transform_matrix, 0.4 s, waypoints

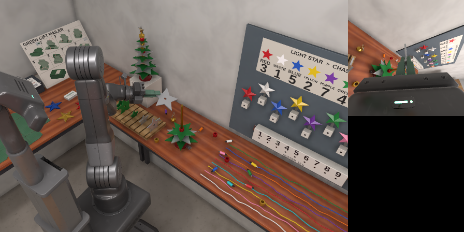R 480 42 283, 73 -63 -27, -4 -43 90, 4. Base. Camera -365 -581 1112, 62 39 -68, 53 -85 0
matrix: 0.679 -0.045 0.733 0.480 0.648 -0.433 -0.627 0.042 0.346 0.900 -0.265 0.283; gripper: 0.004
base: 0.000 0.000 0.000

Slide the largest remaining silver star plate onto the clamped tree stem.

matrix: 0.697 -0.012 0.717 0.487 0.716 -0.039 -0.697 -0.030 0.036 0.999 -0.018 0.288; gripper: 0.000
